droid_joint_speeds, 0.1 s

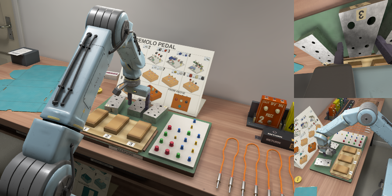R joints -4 46 5 85 -20 57 -3, 644 76 914, 0 1 -100, -2 -100 -1, 69. Torso joints 520. Base. Camera -200 -325 1441, 82 32 -47, 39 -92 6

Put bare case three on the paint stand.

[0.03, 0.00, 0.00, 0.02, 0.00, -0.02, -0.02, 0.04, 0.000, 0.000, 0.000, 0.00]
